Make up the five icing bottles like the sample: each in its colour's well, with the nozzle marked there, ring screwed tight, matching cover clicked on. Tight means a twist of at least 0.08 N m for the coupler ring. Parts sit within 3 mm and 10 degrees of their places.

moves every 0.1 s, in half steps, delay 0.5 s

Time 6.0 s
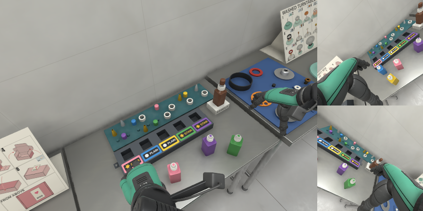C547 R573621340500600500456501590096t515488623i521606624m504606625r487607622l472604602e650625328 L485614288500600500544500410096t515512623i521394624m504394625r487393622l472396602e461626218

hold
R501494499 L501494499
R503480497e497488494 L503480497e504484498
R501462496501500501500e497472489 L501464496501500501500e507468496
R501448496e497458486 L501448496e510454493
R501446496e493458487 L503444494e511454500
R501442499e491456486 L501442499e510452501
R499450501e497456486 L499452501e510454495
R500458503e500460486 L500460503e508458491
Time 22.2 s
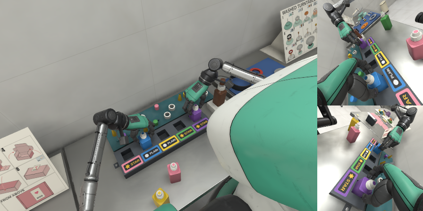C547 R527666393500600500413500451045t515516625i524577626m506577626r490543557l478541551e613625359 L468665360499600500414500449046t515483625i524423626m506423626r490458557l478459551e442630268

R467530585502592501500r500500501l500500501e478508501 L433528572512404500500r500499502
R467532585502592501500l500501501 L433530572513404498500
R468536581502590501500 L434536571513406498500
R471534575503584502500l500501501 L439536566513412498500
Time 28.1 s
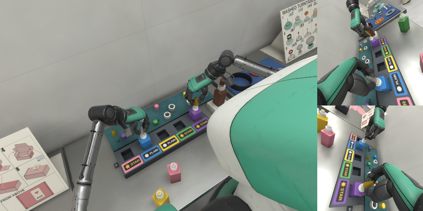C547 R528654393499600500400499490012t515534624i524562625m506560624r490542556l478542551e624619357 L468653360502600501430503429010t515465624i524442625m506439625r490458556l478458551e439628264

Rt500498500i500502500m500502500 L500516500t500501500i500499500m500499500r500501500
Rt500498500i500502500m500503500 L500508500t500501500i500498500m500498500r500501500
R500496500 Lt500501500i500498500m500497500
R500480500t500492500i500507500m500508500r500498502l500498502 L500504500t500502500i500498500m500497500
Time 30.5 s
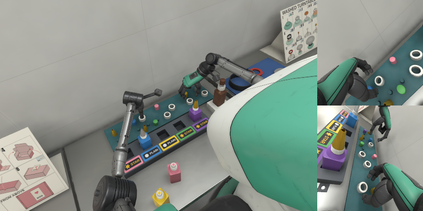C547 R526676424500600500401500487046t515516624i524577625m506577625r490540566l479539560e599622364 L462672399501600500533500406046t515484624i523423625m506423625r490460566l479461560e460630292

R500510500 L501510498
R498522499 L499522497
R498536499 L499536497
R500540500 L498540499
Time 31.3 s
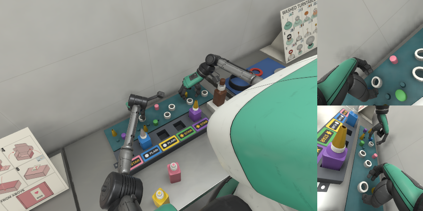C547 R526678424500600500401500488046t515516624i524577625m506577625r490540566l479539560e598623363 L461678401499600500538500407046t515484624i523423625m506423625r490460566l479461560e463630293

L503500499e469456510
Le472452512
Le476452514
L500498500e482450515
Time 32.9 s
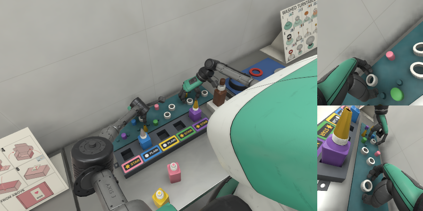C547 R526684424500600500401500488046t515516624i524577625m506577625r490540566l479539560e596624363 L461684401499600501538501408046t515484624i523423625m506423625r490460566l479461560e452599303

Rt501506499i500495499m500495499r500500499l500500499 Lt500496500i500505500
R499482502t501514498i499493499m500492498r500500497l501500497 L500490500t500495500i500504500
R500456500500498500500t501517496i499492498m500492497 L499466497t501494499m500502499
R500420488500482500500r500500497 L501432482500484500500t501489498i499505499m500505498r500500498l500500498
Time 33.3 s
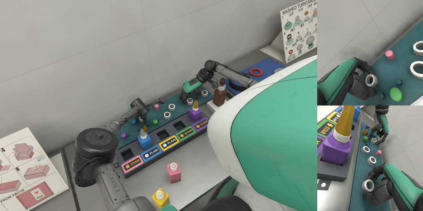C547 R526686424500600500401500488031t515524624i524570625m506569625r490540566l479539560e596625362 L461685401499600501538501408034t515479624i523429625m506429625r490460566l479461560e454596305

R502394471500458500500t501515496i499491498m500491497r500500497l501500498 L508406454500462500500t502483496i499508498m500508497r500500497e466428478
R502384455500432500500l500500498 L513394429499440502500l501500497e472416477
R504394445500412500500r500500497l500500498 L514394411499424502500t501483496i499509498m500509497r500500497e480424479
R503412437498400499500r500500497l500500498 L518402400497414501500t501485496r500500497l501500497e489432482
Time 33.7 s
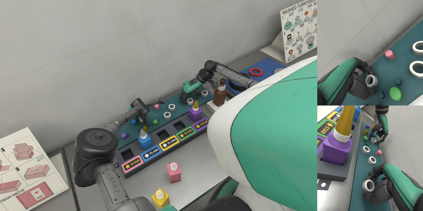C547 R526685424500600500401500488029t515524624i524568625m506568625r490540565l479539558e596625362 L461685401499600500538500408030t514477625i524432626m506431626r490460566l479461560e454596305

R503426437498396499500 L518408393497408501500i499508498e496442486
R502436436498396499500r500501498l500501498e457452519 L519420394497408501500t501486497i499507498m499508498r500500497l500500498e502458492
R502446436498398499500e468442519 L519436398496412500500t501487497i499506498m499507498l500500498e502474497
R503458437499400497500e477436519 L514466418496430500500t501488497r500499497l500500498e504490500
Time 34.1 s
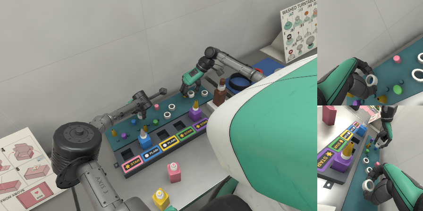C547 R526666419500600501407500462027t515525624i524567625m506567625r490540561l479539555e598619366 L463668393499600501559501419028t515475624i524433625m507432625r490460563l479461557e448583301

R504470440499404497500r500501499l500501499e486430517 L508494445497452501500m500506498l500499498
R504492452497422498500e489444512 L505510471497474501500
R503512467497446498500e490468506 Li500505499r499499499l500499499
R501516482497470498500m500492498r499501499l500501499e490490501 Lt501490498m500505498l500499499
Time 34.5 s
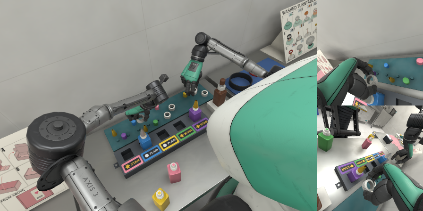C547 R527650407499600501454500411027t515525624i524567625m506567625r490540558l479540553e590611370 L466650372499600502595501469027t514475624i524434625m507432625r491460560l479461555e446571298

R501508494498486499500 Lr499499499
Lr500499499l500499499
Lr500498499
hold
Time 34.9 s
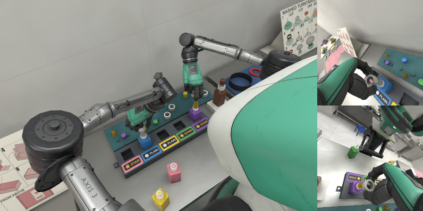C547 R528644395500600501517501401027t515525624i524567625m506567625r490541557l478541552e588598373 L469646360499600501600501505028t514476624i523434625m506432625r491459557l479460552e446570298

R499504497 L497504501
R499510497e503498499 L493510505
R501522498e502496501 L493522505
R501534498e500494500 L496534502
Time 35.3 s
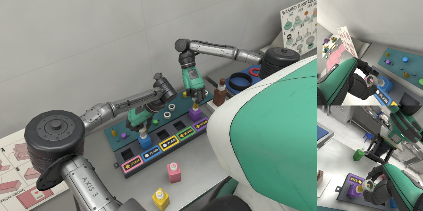C547 R528647393501600500531499405027t515525624i524567625m506567625r490542556l478542551e586597373 L469647360499600501600501506028t514476624i524434625m506432625r490458556l478459551e446571298

R500544500499500502500e497496501 L500542500
R500542500e496500500 L502540501
R500536500 L501534498
R500526500500502500500 L500522500
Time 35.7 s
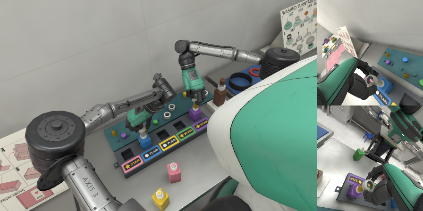C547 R528648393501600500531499405027t515525624i524567625m506567625r490542556l478542551e586597373 L468648360499600500600501506028t514476624i524434625m506432625r490457556l478458551e446571298

R501516498500520500500 L500514500500520500500
R501506498500546500500 L500506500500546500500
R503502499500580500500 L499502497500580500500t502489498e464474459
R503502499500606500500 L499502497500606500500t502487497i499506498m500506498
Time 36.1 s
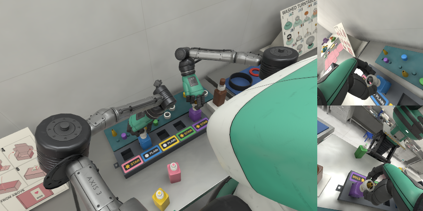C547 R528657392500600499531499405027t515525624i524567625m506567625r490542556l478542551e586596373 L468656361499600500600501506028t514476624i524434625m506432625r490457556l478458551e447575300

R502502501500622500500 L499502497500620500500t501486497i499507498m500507498e442468421
R502502501500626500500 L499502497501624498500t501484496e436488406
R503502499500628500500 L499502497501626498500t501483496i499508498m499507498
R503502499500628500500 L499502497500626500500
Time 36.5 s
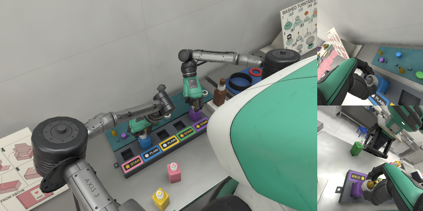C547 R528659392500600499510499401027t515525624i524567625m506567625r490542556l478542551e588598373 L468659361499600500599501485028t515476624i524434625m506432625r490457556l478458551e445576299

R501502498499604502500 L497502498500604500500
R501502498498572503500 L497502498501572498500t500484496i498508498
R501502498499550502500e534484485 L498502499501550498500
R501502498500544500500 L498504499498542499500
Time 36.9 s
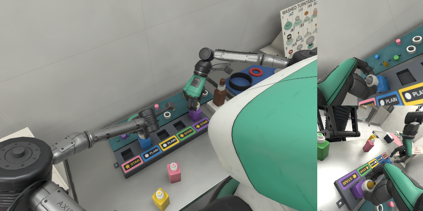C547 R528659392501600500433500426027t515525624i524567625m506567625r490542556l478542551e608600371 L468659360499600500555501416027t516476624i524434625m507433625r490457556l478458551e435570284

R501502498500544500500 L498504499498542499500
R501502498500544500500 L496502500500542500500
R501502498500544500500 L496502502500544500500e489526491
R501502498500546500500e507498495 L496502502500546500500e472574477
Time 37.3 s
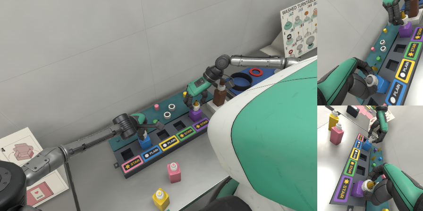C547 R528660392500600499402500482027t515525624i524567625m506567625r490542556l478542551e625598365 L468659360499600500492500400027t516475624i524434625m506432625r490457556l478458551e429569273

R500502500501550498500e506492497 L497502501499548497500e469592473
R500502500501550498500 L496500500499550497500e480588482
R500502500500550500500 L497500501499550497500e491576495
R501504498498564499500 L499502502500564500500t500485496i499508498e501576510
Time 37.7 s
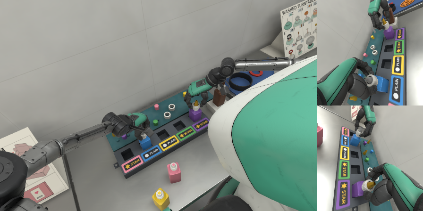C547 R528660392500600499401500513027t514525624i524567625m506567625r490542556l478542551e629595363 L468659360498600501463500407027t515475624i524434625m506432625r490457556l478458551e431563274

R501504498498584499500 L497502501500584500500
R499504497501600498500 L498502499498600499500
R498504499501614498500e432524530 L499502502498612499500
R498504499500622500500 L501502503498622499500
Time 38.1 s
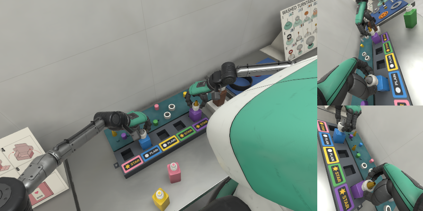C547 R528660392500600499411500545027t514525624i524567625m506567625r490542556l478542551e631594362 L468659360499600501434500425027t515475624i524434625m506432625r490457556l478458551e427578270

R499504502500626500500 L501502503498626499500
R498502499499620497500e388534526 L502502501498620499500e580498598
R499502497499602497500t503516496m500492497r500501500 L502502501497600501500
R499502497500574496500 L502502501499574502500t499484496
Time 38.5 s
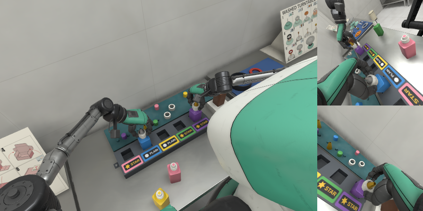C547 R528660392500600499452501588027t514525624i524567625m506567625r490542556l478542551e627597364 L467659360498600501403499475027t515475624i524434625m506432625r490457556l478458551e429591276

R499502497499540497500 L502500501499540502500
hold
R500502500
hold
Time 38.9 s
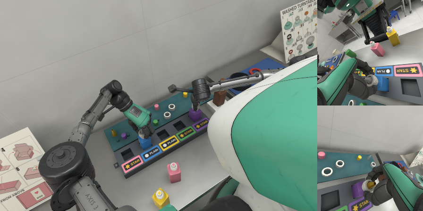C547 R528660392499600500533501594027t514525624i524567625m506567625r490542556l478542551e608603370 L467659360500600501417499556027t515475624i524434625m506432625r490457556l478458551e442594295

Rt501511498i499495499m500495498 Lt500490498i499505499m500505499
Rt500502500i500499500m500499500 L500502500500498500500t500498500i500501500m500501500
R498502499498490499500t500499500i500501500m500501500 L500502500500490500500t500501500i500499500m500499500
R498502499498466499500t500499500i500501500m500501500 L500502500500466500500t500501500i500499500m500499500e479496484
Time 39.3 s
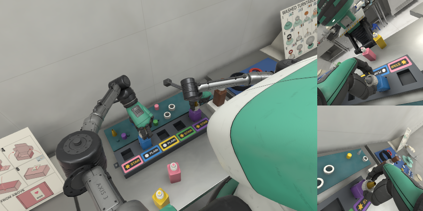C547 R528660392500600500556500583027t516525624i524567625m506567625r490543556l478542551e599606371 L467659360499600501434499575027t514475624i524434625m506432625r490457556l478458551e449593302

R500502500500438500500t500498500i500502500m500502500 L500502500500438500500t500502500i500498500m500498500
R503500499500406500500t500498500i500502500m500502500e584468490 L498500499500406500500t500502500i500497500m500498500
R501498498500386500500t500495500i500506500m500507500r500499502l500499501 L499498497500384500500t500505500i500493500m500494500r500501502l500501501
R502496497500376500500r500498504l501498505 L499496497500374500500t501504500i500493500r500503503l501503503e425488397
R502498497499376502500t500498500r500499503l500499503 L502498497501376498500r500501505l501502505
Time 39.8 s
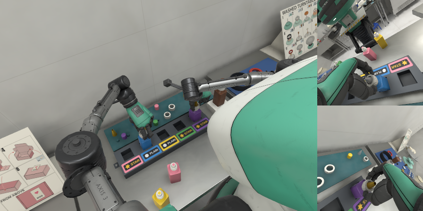C547 R528660392500600499552500586030t516523624i524568625m506568625r490543556l478542551e599606371 L468659360499600500430499571030t514477624i524432625m506431626r490457556l478458551e448593301

R503498499501380503500m500501500r500499506l501499505e578466469 L501498498503382499500i500499500r500501503e450470407
R502498501501388503500l501499504e550454480 L501498498503388499500r500499505l500500502
R501496503500406504500r500499505e525450493 L501496498503406499500r500501505l500500502e482448451
R501494505498426503500r500500502l500499502 L501498498501424498500r500501505
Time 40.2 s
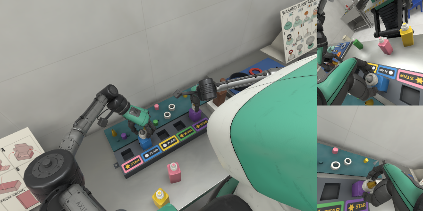C547 R528660392501600499487501599038t515520624i524572625m506573625r490542557l478541552e614601369 L467660360498600500401498511039t514480624i524427625m506427626r490458557l478459551e438593290

R501496505499438502500r500500502 L500498500501436498500l500500502e500446491
R501500503499440502500l500500501 L503502499501440498500l500500502e504456500
R499498502499438502500 L503498499502438501500e500480493
R499498502500436500500 L503498499500436500500l501500502
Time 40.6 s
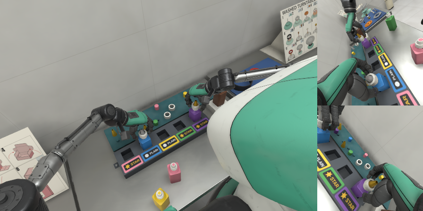C547 R528661392502600500419502558041t515519624i524575625m506575625r490541564l479539558e629594364 L467660360498600499424498435043t515482624i524424625m506424626r490459562l479461556e427587272

R500500500500434500500e473508515 L500500500500432500500
R497496501499430502500 L499498502502430501500
R499498502500414500500 L501498503502414501500
R500500500500396500500e423514530 L501498503500396500500e519520552
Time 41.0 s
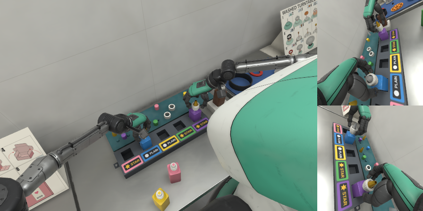C547 R528660392500600499401501517041t515519624i524575625m506575625r490540566l478539559e629590364 L468660360500600500460499408043t515482624i524425625m506424626r490460566l478461558e426577269

R500500500500384500500 L501498503500384500500
R499500502500378500500 L501500503499378502500e546518593
R497502501501374498500 L500502500499374502500
R497500501501374498500e378496511 L502500501499374502500e563528591
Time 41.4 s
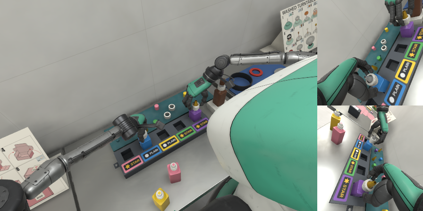C547 R528660392500600499405500469041t515519624i524575625m506575625r490540566l478539559e624591366 L468659359500600500507500400043t515482624i524425625m506424626r490460566l479461560e426578269

R500498500501392498500 L501500498497390501500
R500496500501416498500t500501500i500498500m500499500 L503498499497414501500t500498500i500502500m501502500
R502500501502450497500t500504500i500495500m500495500 L502500497497450501500t500495500i500505500m501506500
Lt500495500i500505500
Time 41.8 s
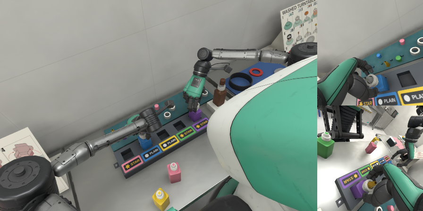C547 R528660393499600499458499409041t515519624i524575625m506575625r490540566l478539559e606594372 L468659360501600501577500437043t515482624i524425625m506424626r490460566l479461560e432583281

Rt499504500i500495500m500495500 Lt500495500i500505500m500506500
R500498500501504498500t499503500i500496500m500495500 L500500500497502501500t500496500i500505500m500504500
R501498498500522500500t500503500 L500500500499522502500t500496500m500501500
R500500500500548500500t500501500i499499500m500499500 L501500498500548500500t500496499i499502499m500503498r500500499l500500499e478480478
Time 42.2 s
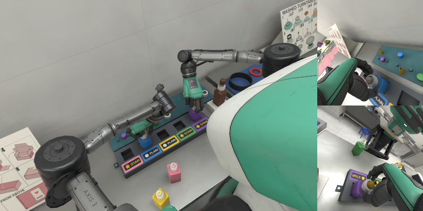C547 R528660392499600499526499403040t515519624i524574625m506575625r490540566l478539559e587594373 L468659360500600501600500502041t515481624i524426625m506425626r490460566l479461560e442589296

R503500499500580500500t501508499i499497499m500498499r500500499l500500499e565500503 L501500498500580500500t500489497i499504498m499506497r500500497l500500498
R503500499500606500500t502514496i499493498m500494497r500500497l501500497 L501500498500606500500t501483496i499507498m499509497l500500497
R503500499500622500500t502517496i499492498m500493497e614496489 L499500497500622500500t501484496r500500497e441472413
R503500499500626500500t502516496i499491498m500491497r500500497l501501497 L499498497501626498500i499508499m500509498r500500497l501499497
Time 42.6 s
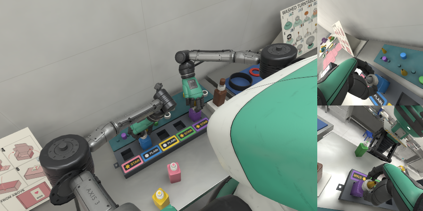C547 R528660393500600499527499404031t515523624i524568626m506569625r490540566l478539559e585594373 L468659360499600500600501504030t515477625i524431626m507431626r490460566l479461560e443590297

R503498499502624501500r500500497l501501498 L499498497501624498500r500500497e454478407
R501498498501622503500l501500498e607482467 L499500497501622498500t500484496i499508498m500509497r500500497l501499498
R501498498500604504500r500500497l500500498 L501500498501604498500t500485496r500500497l500500498e484470452
R501498498500582504500 L498500499501580498500
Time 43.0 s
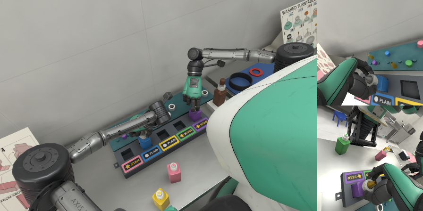C547 R528660393501600500468500405028t515525624i524568625m506569625r490540564l479539558e596594374 L468659360499600500584501446027t516474624i524432625m506432625r490460564l479461557e436585289

R501498498501566503500r500501497l500500498 L498500499501566498500t499486496i499507498m500508497r500499497l500500498
R501498498500560500500 L498500499499560497500
R499500497500558500500t502516496r500501498l500501498 L497500501501558498500
R499500497500558500500 L499498502500558500500t500484496r499499499l500499499e494532494
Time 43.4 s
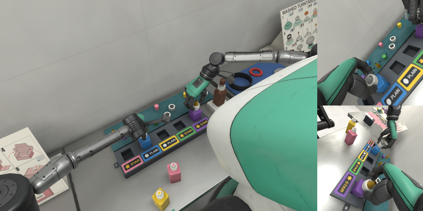C547 R528660392501600499407501463028t515525624i524567625m506568625r490540561l479540555e619592369 L468660360499600500514500401027t516475624i524433625m506432625r490460560l479460554e427580272

R501498498500558500500 L499498502500558500500
R501500498500560500500r500501499l500501499 L497500501500560500500
R498500499500564500500 L498498499501564498500r500498499l500499499
R498500499500576500500 L500500500500578500500
